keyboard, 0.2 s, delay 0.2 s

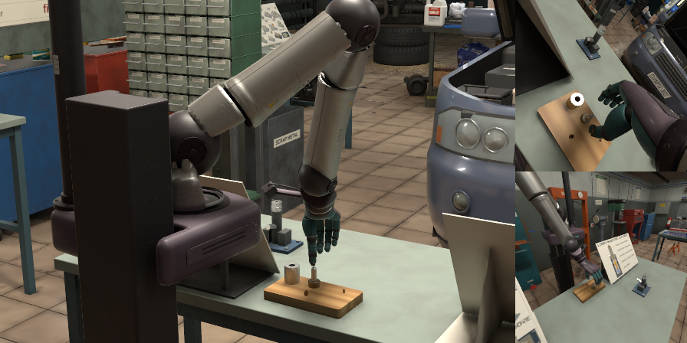R 112 680 1744, 0 100 0, 13 0 99, 54, tips 15 13 124, 21 82 126, 4 82 125, -13 82 122, -28 84 110. Base. Camera 1619, 0 27 96, 100 2 0

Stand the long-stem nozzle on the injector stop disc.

> x1
